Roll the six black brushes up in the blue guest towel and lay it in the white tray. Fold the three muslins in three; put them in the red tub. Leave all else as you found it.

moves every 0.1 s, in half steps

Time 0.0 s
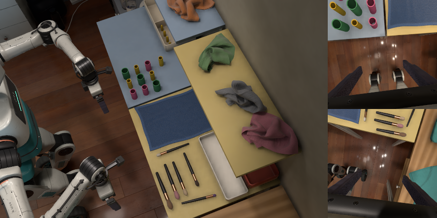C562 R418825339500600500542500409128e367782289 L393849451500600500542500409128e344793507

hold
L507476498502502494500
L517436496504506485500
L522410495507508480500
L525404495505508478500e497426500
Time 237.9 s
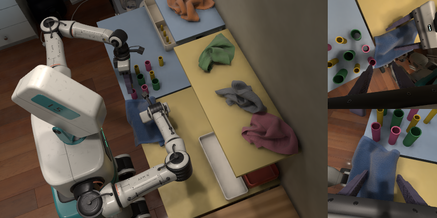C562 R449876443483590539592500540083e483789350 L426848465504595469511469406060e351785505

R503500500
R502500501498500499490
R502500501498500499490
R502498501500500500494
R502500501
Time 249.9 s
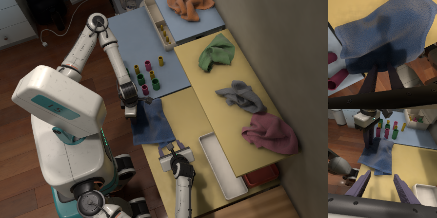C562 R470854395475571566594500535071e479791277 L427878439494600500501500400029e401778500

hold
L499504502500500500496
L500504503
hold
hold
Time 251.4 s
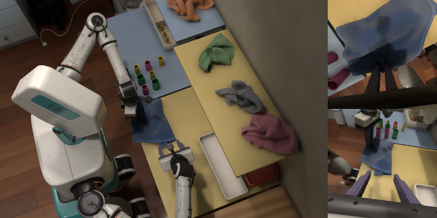C562 R470854395475571566594500535071e479791277 L427877440494600499500500400013e400778501

hold
L499504504500500503497e497508503
Le495514503
L499506504500500500500
hold
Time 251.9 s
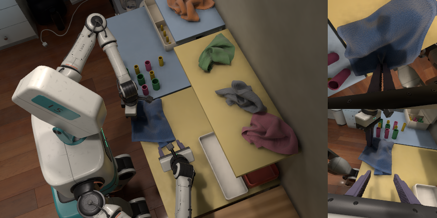C562 R470854395475571566594500535071e479791277 L427877440493600500500500400005e399780501

hold
L497506503500500500490
hold
hold
hold
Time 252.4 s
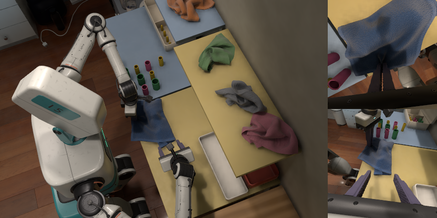C562 R470854395475571566594500535071e479791277 L427877441494600500500500400004e399780502

hold
hold
hold
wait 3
L508488488500496503500
L516468475502494501500
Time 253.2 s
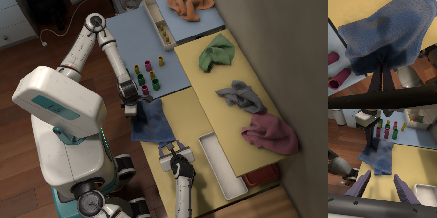C562 R470854395475571566594500535071e479791277 L428876440493600499502499400004e400779501

L523454470501494498500
L523450473500492494500
L527448481500492494500e512466489
L529448485500492494500
L533448486501492493500
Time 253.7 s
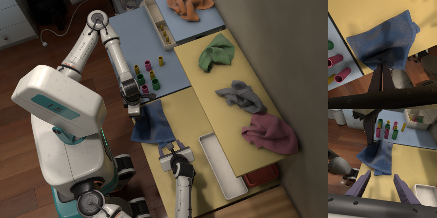C562 R470854395475571566594500535071e479790277 L435863433497600500508500400004e405771497

L535450490501492493500
L536452494501492490500
L539454497501490490500
L545456499502490488500
L548460502502490486500
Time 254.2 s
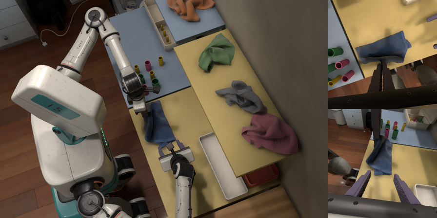C562 R470854395475571566594500535071e479791277 L445850432506600501516500401004e406765495

L552462507503490484500e501476490
L553464508504490485500e503476490
L556470511504490485500e505484491
L558476512503490484500e505488491
L560484516503490484500
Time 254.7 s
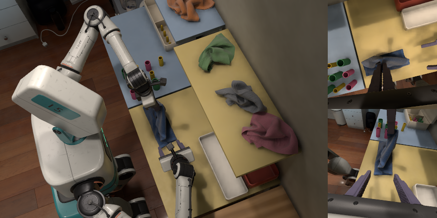C562 R470854395475571566594500535071e479791277 L460841434520598505525500403004e407760493

L561494521504490483500
L561504521506492484500
L560510522506494484500
L559514524504492485500
L557516522504492485500
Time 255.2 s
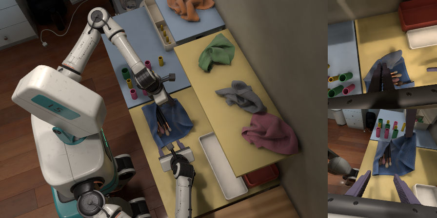C562 R470854395475571566594500535071e479791277 L477842440533594512533501406004e411762491

L557518522506494484500
L557520522506494484500
L553524521503496487500e516512493
L548530520503498490500
L544536519503500490500
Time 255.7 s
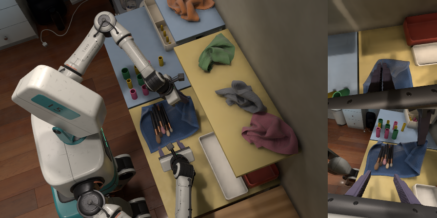C562 R470854395475571566594500535071e479791277 L491848446543589517537500407004e416766489

L538538514503500490500
L523524509
hold
hold
hold
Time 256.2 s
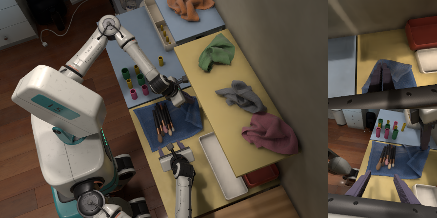C562 R470854395475571566594500535071e479791277 L497853448547587518537500407004e418769488

L500500500
hold
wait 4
R474500525498498499462 L513508506490500497500
R449500551496498499500e532484558 L526518509478500492500
R438500563494498498500e536476581 L531522516475500489500
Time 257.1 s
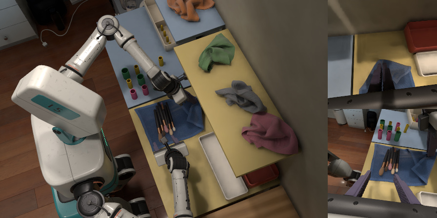C562 R463854402475572564593500536070e483789283 L500856450549586510536490407004e416772491

R441500563494500498500 L531522513475500489500
R446500564494500498500 L531522510473500488500
R447500568494498498500 L528522511473500488500
R452502572494498498500 L527524512475500489500
R459506573494500498500 L526524509474502491500
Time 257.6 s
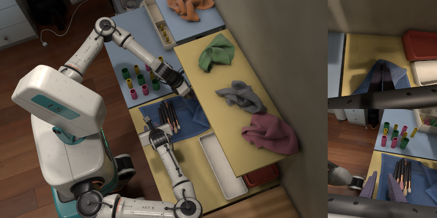C562 R448854420476577560593500537033e490786309 L508863453557581490534465413004e410781496

R463516571494500498500e503498602 L525526508472502492500
R465526572494498498500 L523526509472502492500
R466534571494498498500 L523528509474500491500
R470540566494500498500 L521526510475500492500
R471544565494500498500 L513514506
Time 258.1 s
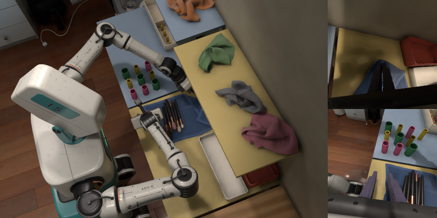C562 R439863440477581554592501538033e488789336 L514870455562573471530443423004e407790498

R474544559 L504504501495500496500
R483528535498500499500 L501500498
L498502499500500500500
R500500500
hold
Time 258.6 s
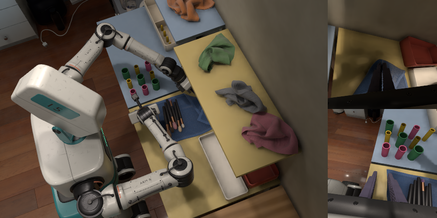C562 R436868446478582553592500538033e484793346 L514870455563572470530443424004e407792498

L500500500
R504502501
R515510507501500498500
R528520513501500496500
R533524517501500496500e498506506
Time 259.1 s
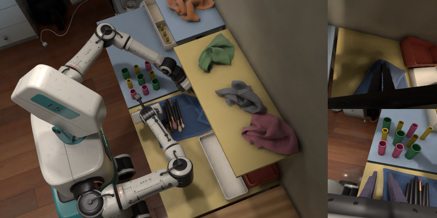C562 R440871448479582554592498538033e484794346 L514870455563572471530443424004e407792498

R531522516501500496500e498504506
R519516511
R507510504501500498500
R500508500
R500508500
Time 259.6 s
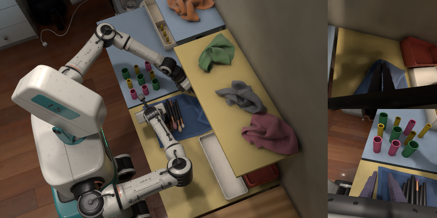C562 R443874450481582554592497538033e484796347 L514870455563572471530443424004e407792498

R500508500
R500508500
R500506500
R500506500
hold
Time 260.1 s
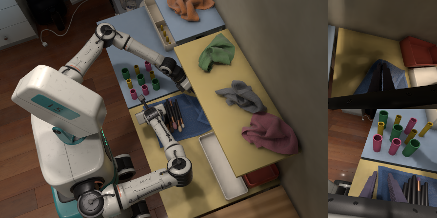C562 R443876450481582554592496538033e483797347 L514870455563572470530443424004e407792498

hold
R501502498499500502496
R503502500499500502492
R504502501
R506502502500500500488
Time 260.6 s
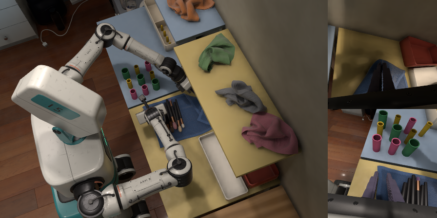C562 R444876450480582554592497538021e483797347 L514870455563572470530443424004e407792498

R504502501499500502500
R504502501499500502494
R506504502
R504504501499500502497
R504502501
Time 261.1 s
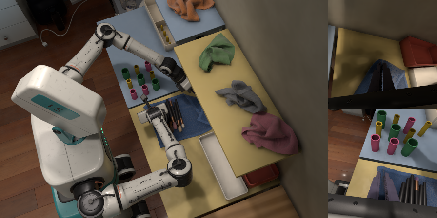C562 R445876451479582554592498538012e483798347 L514870455563572471530443424004e407792498

R504504501499500502496
R506504502
R504502501499500502497
R504504501
R504504501
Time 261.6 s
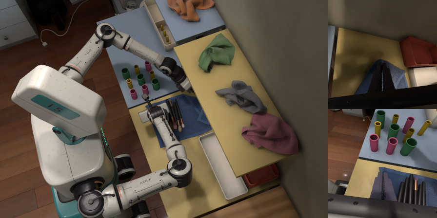C562 R446876451478582553592499539004e483798347 L514870455563572471530443424004e407792498

R506504502
R506504502499500502500
R504504501499500502490
hold
hold
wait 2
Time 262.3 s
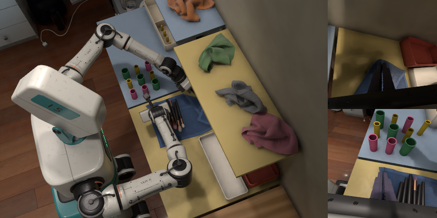C562 R447876451477582553592500539004e483799347 L514870455563572471530443424004e407792498

R509490502 L497500500493506505500
R515476504503502500500 L496498499488510508500
R519468508 L494498498485512508500
R520468507502500501500 L493498496484512510500
R523470507503500503500 L493496499484512510500
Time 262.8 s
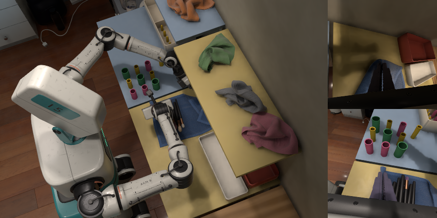C562 R451870452477581554592500538004e484796346 L513869455553573457528436428004e406797498

R525472508504500501500 L494496498485512508500
R525474508504500501500e504492493 L494496498485512508500
R526476509504500501500e504490493 L494498498485510508500
R531480510504500501500 L496498499490506505500
R532484509504500501500
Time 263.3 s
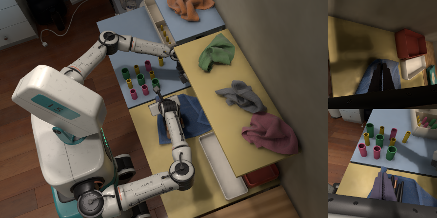C562 R458863455476579557592500538004e485795343 L511869455545570445526431433004e409802496

R533490507504500501500
R535496509506500502500
R536500510
R535502509504500501500
R535502509504500501500
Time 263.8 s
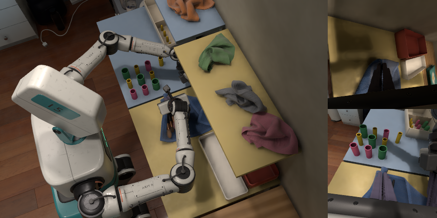C562 R468862457475576560592500539004e485799342 L511868455545570445526431433004e409802496

R536504507506502502500
R535510506506502502500
R533514504504500501500
R530518502504500501500
R526520504504500501500
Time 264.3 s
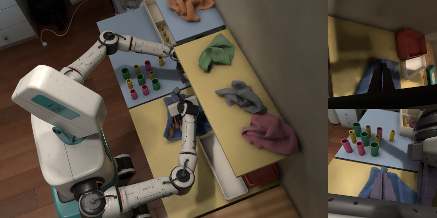C562 R477866458473572564592500538004e484805342 L511868455545570445526431433004e409802496

R517514501
hold
hold
R500500500
hold
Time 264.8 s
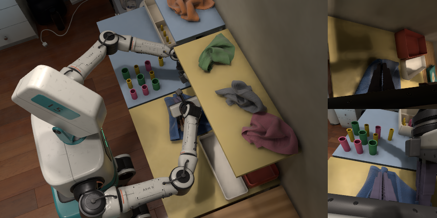C562 R478867458473572564592500538004e483807342 L511868455545570445526431433004e409802496

hold
hold
hold
hold
hold
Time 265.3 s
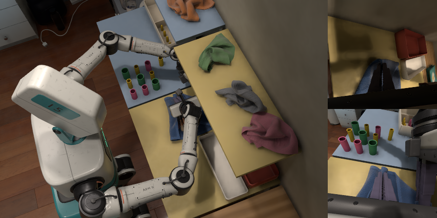C562 R478867458473572564592500538004e483807342 L511868455545570445526431433004e409802496

hold
hold
hold
hold
hold
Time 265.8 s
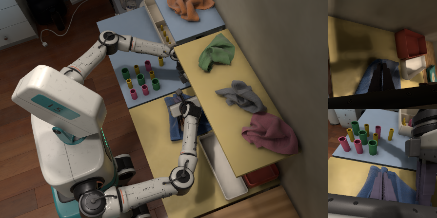C562 R478867458473572564592500538004e483807342 L511868455545570445526431433004e409802496

hold
hold
hold
hold
hold
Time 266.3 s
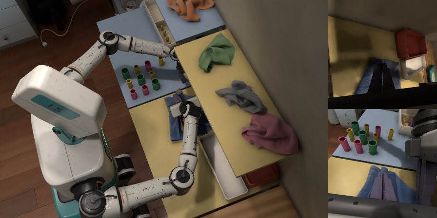C562 R478867458473572564592500538004e483807342 L511868455545570445526431433004e409802496

hold
hold
hold
hold
hold
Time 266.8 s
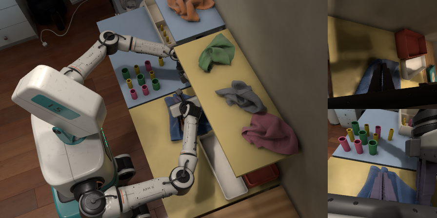C562 R478867458473572564592500538004e483807342 L511868455545570445526431433004e409802496

hold
hold
R506504500
R510506501
R513506500
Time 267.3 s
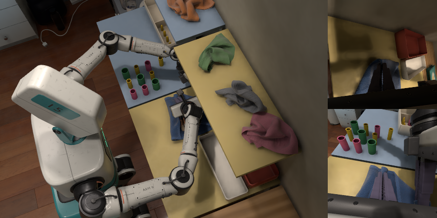C562 R479868458473572564592500538004e483808342 L511868455545570445526431433004e409802496

R513506500500500500510
R509506502
R506502502500500500520
R503500503
R503500503500500500510
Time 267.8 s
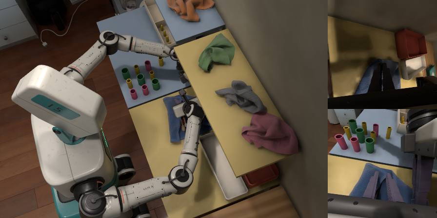C562 R482869459473572564592500539033e483809343 L511868455545570445526431433004e409802496

R503500503
R504500501
hold
hold
hold
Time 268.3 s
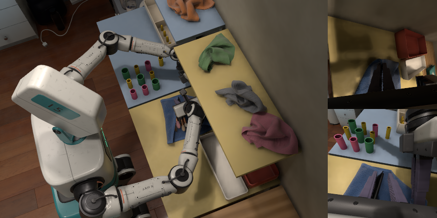C562 R482869459473572564592500539034e482809344 L511868455545570445526431433004e409802496

hold
hold
hold
hold
R507480495e508480494
